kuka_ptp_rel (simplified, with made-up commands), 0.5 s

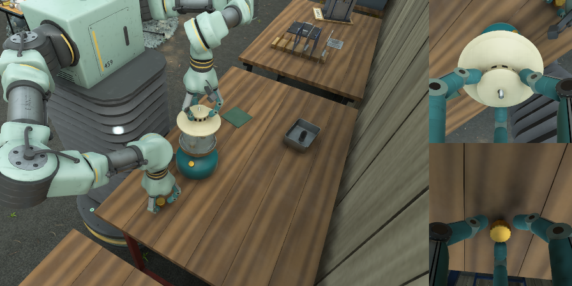R joints 91 46 -119 120 -127 77 -103, 402 -226 28, 0 0 -100, 93 -37 0, 37, tips 0 -27 146, 23 13 147, -23 13 147. L joints 101 11 -87 104 -115 113 -46, 415 -22 253, 0 0 -100, -21 -98 0, 54, tips 0 35 147, 30 -17 146, -31 -18 146. Torso joints 336. Base. Camera 707 -574 790, -26 63 -73, 88 46 7

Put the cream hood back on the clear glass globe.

R: GRIP(25.1)
R: SET_thumb({thumb_x 0.0, thumb_y 7.0, thumb_z 0.0})
R: SET_index({index_x -6.0, index_y -3.8, index_z -0.2})
R: SET_middle({middle_x 5.4, middle_y -3.3, middle_z -0.1})
L: GRIP(56.5)
L: SET_thumb({thumb_x 0.0, thumb_y 13.3, thumb_z 3.1})
L: SET_index({index_x 13.9, index_y -9.3, index_z 4.1})
L: SET_middle({middle_x -15.0, middle_y -9.4, middle_z 4.2})
